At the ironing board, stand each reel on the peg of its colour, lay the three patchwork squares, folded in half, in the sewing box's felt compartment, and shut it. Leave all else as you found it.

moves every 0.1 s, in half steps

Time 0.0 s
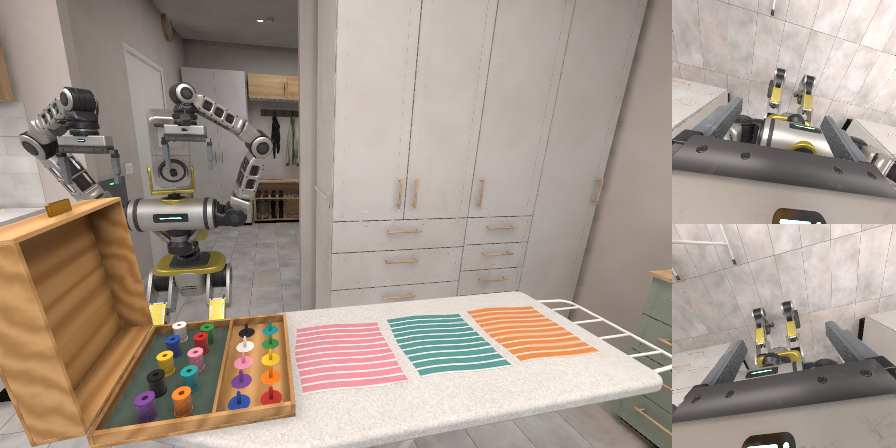C515 R329532465500600500403500477110e270505496 L384522494499600500403499477110e428502539

hold
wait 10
R500496500 L500496500
R500486500e500486500 L500486500e500486500
R500474500e500472500 L500474500e502472501
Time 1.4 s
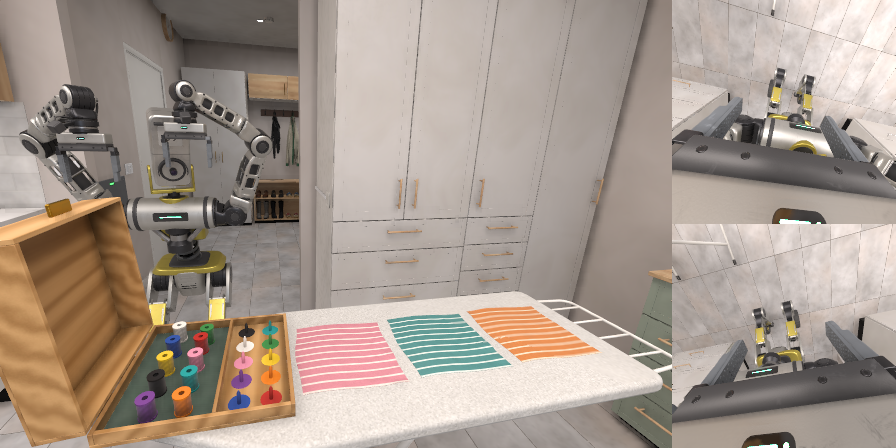C515 R329530465500600500403500477110e270504496 L384521494499600500403499477110e428501539

R500464500e500462500 L500464500e500462500
R500454500e503460499 L500454500e497460498
R500448500e504458500 L500450500e492456502
R500454500e503460499 L500456500e496458502
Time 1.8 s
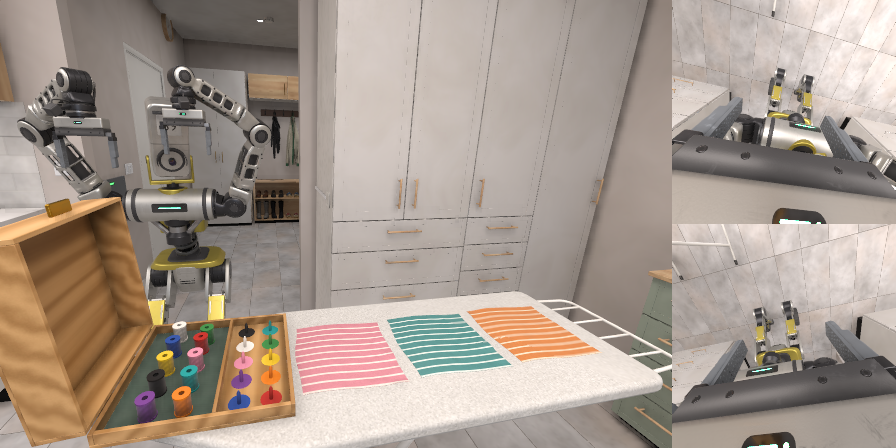C515 R329519465500600500403500477110e271495496 L384510494500600500403500477110e427493539

R500460500e500460500 L500460500e500460500
R500462500e500460500 L500460500e500460500
R500462500e500460500 L500460500e499458502
R500460500e500460500 L500460500e499460502
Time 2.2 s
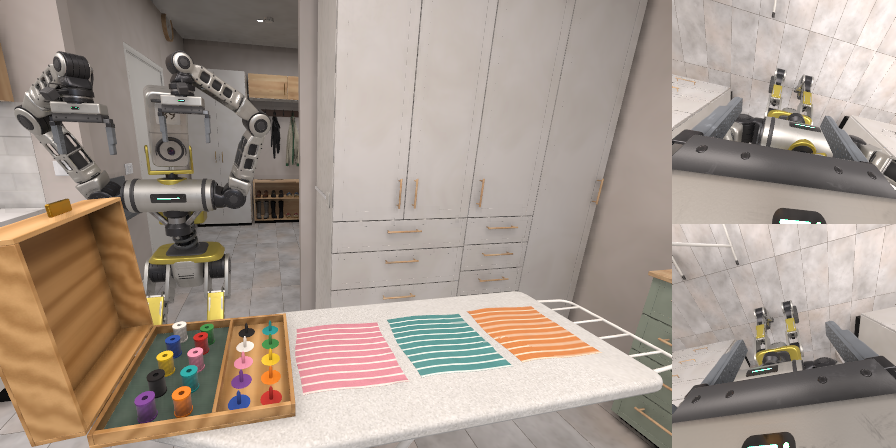C515 R329512465500600500403500477110e271486496 L384502494499600500403499477110e427483540

R500464500e498460499 L500464500e505462496
R500462500e498460499 L500462500e504462498
R500460500e500460500 L500460500e500460500
R500460500e500460500 L500460500e500460500
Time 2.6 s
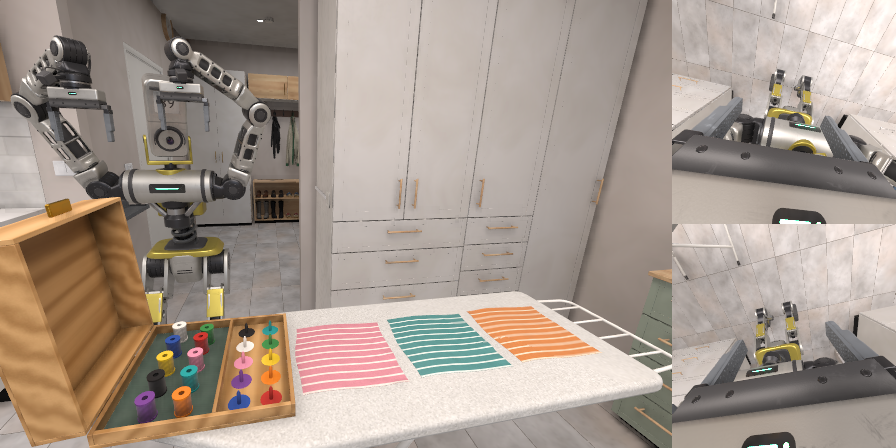C515 R329502465500600500403500477110e271477496 L384492494499600500403499477110e427475539

R500460500e500460500 L500460500e501460498
R500464500e498460499 L500464500e503460499
R500472500e496460500 L500472500e506462502
R500484500e496474500 L500484500e506474502
